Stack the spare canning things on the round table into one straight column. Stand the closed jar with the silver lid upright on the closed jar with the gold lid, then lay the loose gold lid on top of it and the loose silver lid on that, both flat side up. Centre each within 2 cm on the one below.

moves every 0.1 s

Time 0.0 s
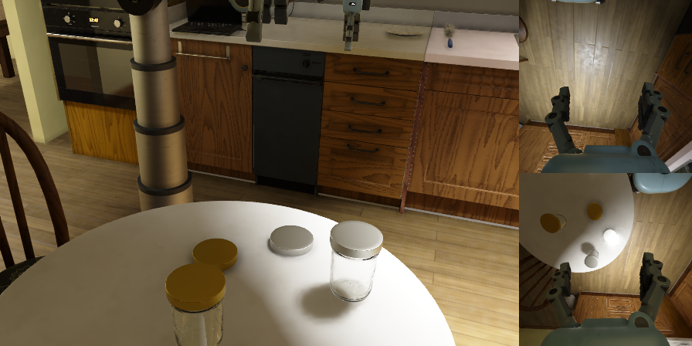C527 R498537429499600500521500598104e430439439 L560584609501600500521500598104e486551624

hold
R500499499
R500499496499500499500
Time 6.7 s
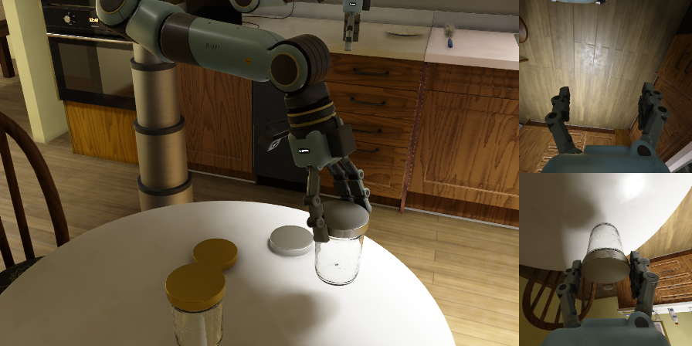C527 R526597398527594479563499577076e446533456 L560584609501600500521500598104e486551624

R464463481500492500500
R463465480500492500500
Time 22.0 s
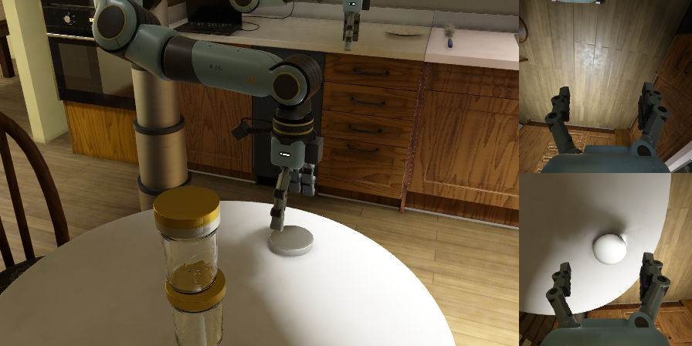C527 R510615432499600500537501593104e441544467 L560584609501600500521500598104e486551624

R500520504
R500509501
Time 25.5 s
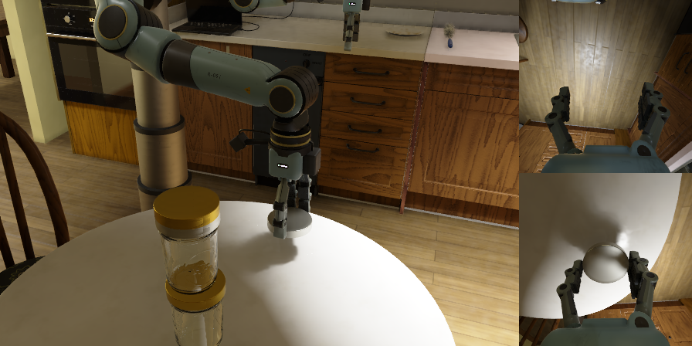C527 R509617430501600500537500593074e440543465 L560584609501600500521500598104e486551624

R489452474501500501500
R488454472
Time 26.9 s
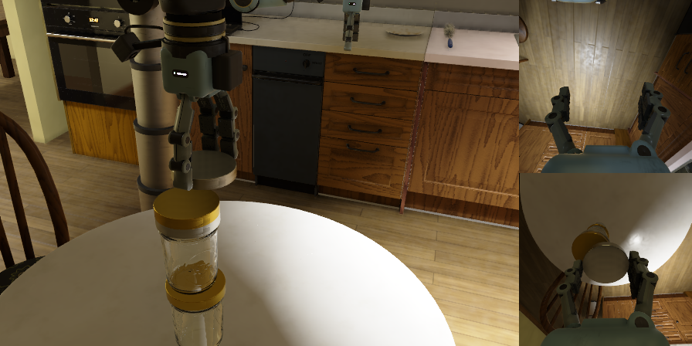C527 R479567379499600500538500593074e424510436 L560584609501600500521500598104e486551624

R486510486
R493506494
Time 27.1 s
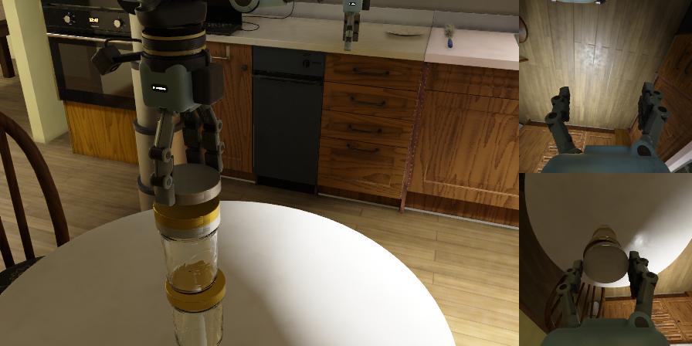C527 R476569376500600500538500593074e424510436 L560584609501600500521500598104e486551624

R498502499500500500500
R500500501
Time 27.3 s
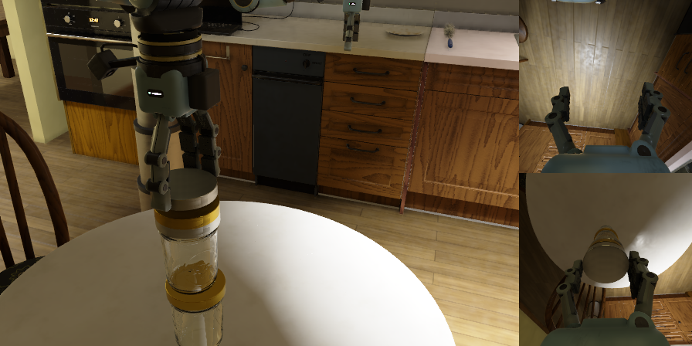C527 R475570375500600500538500593074e423510436 L560584609501600500521500598104e486551624

hold
hold
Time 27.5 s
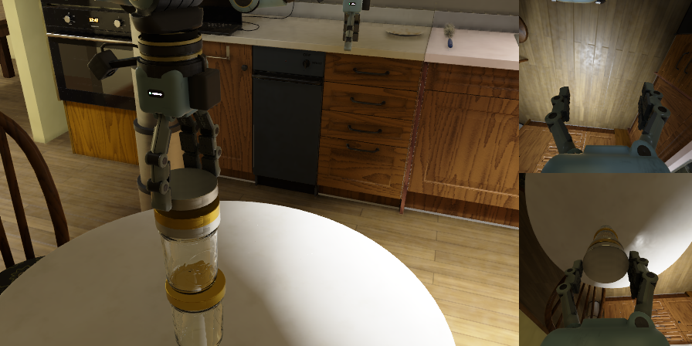C527 R475570375500600500538500593074e424510436 L560584609501600500521500598104e486551624

hold
R500501500
R501503500
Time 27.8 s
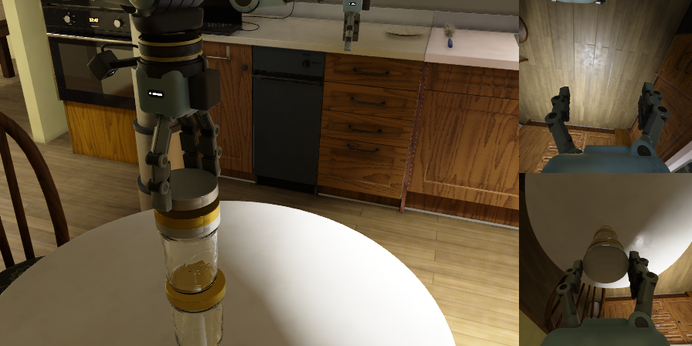C527 R475570375500600500538500593074e424510436 L560584609501600500521500598104e486551624

R501504500
R501505499
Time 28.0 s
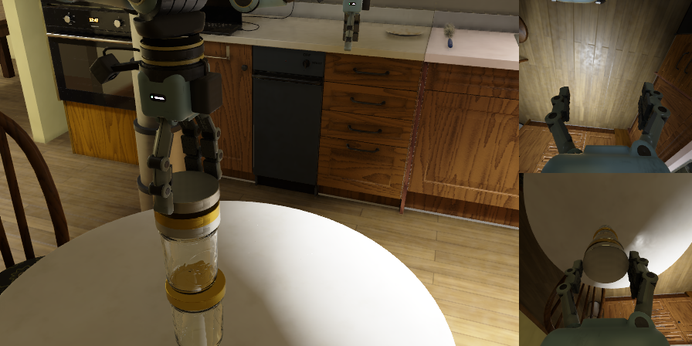C527 R476571375500600500538500593074e425511436 L560584609501600500521500598104e486551624

R501505499
R501504500
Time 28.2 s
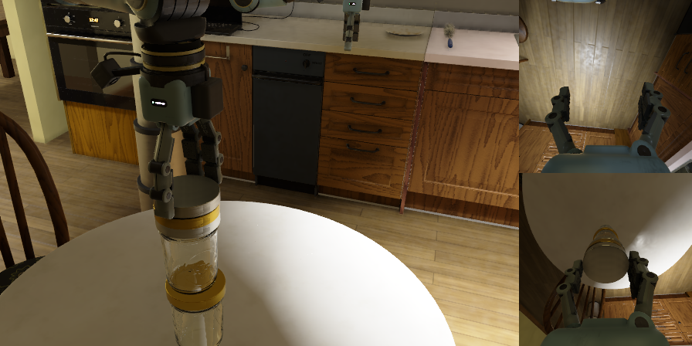C527 R476572375500600500538500593074e426511437 L560584609501600500521500598104e486551624

R500504501
R499499500
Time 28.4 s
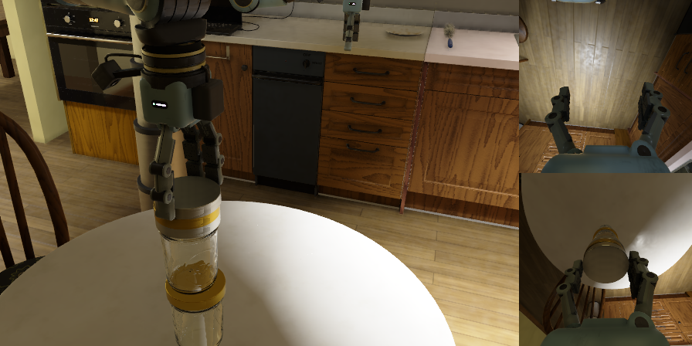C527 R476572375500600500538500593074e426511437 L560584609501600500521500598104e486551624

R499499500
hold
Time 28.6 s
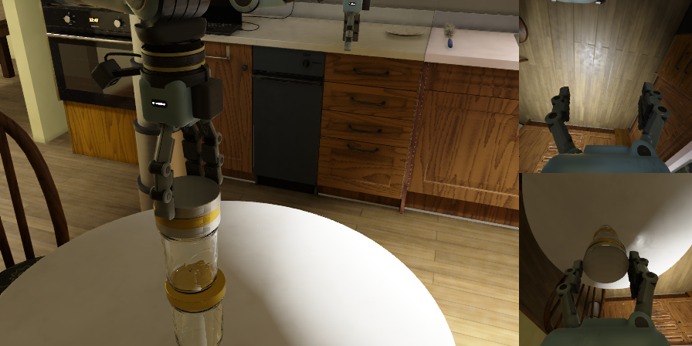C527 R476572375500600500538500593074e426511437 L560584609501600500521500598104e486551624

R500500501
hold
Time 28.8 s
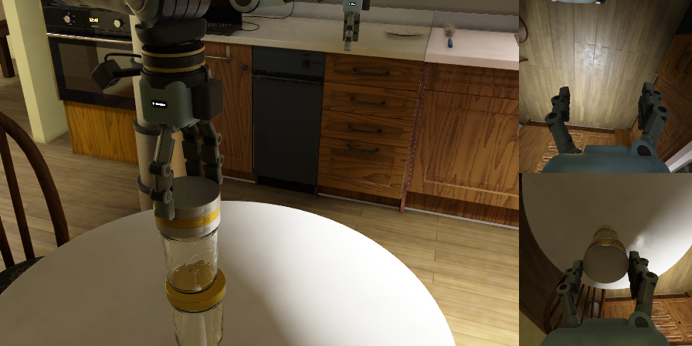C527 R476572375500600500538500593074e426511437 L560584609501600500521500598104e486551624

hold
hold
R500499500500500500530
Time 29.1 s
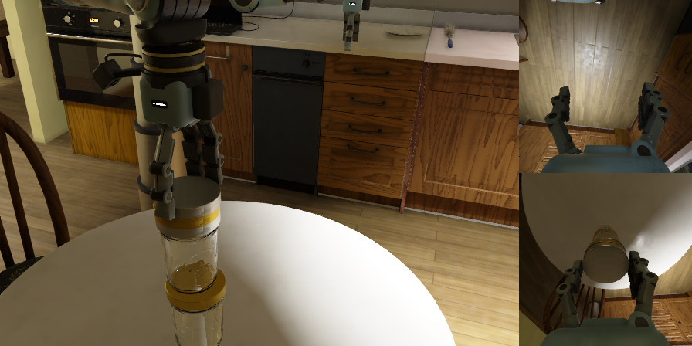C527 R476572375500600500538500593074e426511437 L560584609501600500521500598104e486551624

hold
hold
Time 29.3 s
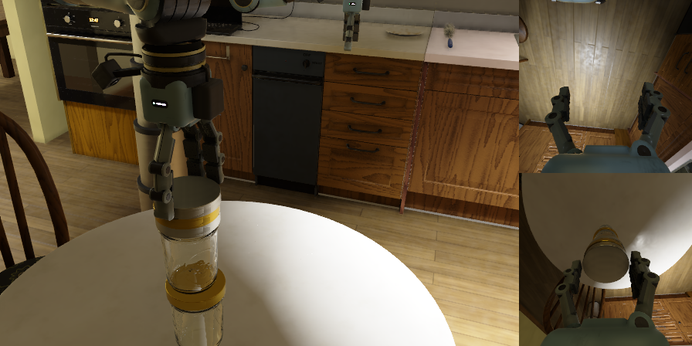C527 R476572375500600500538500593078e426511437 L560584609501600500521500598104e486551624

hold
hold
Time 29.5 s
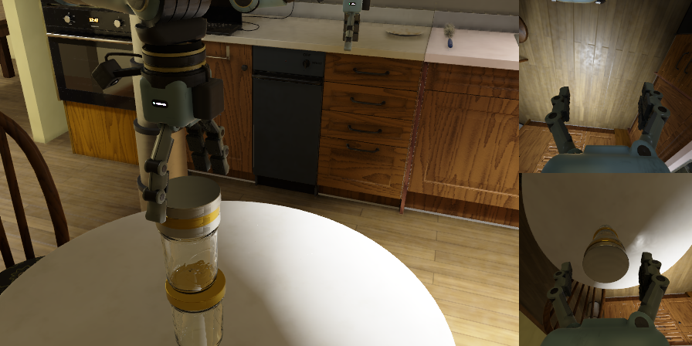C527 R476572375500600500538500593104e426511437 L560584609501600500521500598104e486551624

hold
hold
hold
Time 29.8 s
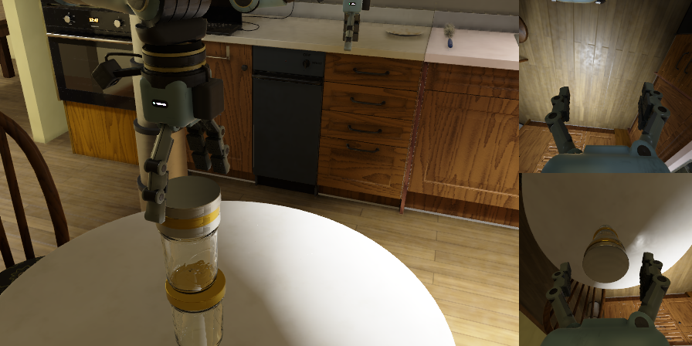C527 R476572375500600500538500593104e426511437 L560584609501600500521500598104e486551624

R499487501
R499473501
